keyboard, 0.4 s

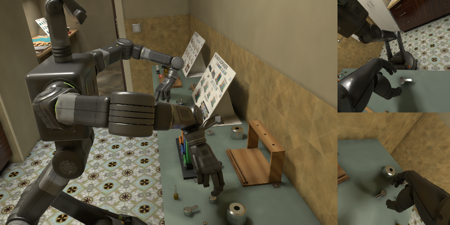R 93 579 663, 0 100 0, 39 0 -92, 46, tips 15 17 124, 24 77 125, 6 77 125, -10 40 66, -22 39 60. L -68 592 1372, 0 100 0, 77 0 64, 46, tips 15 -17 124, 24 -77 126, 6 -77 125, -10 -40 66, -21 -39 60. Base. Camera 1470, -3 43 90, 100 7 0

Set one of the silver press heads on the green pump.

R> a1 f10
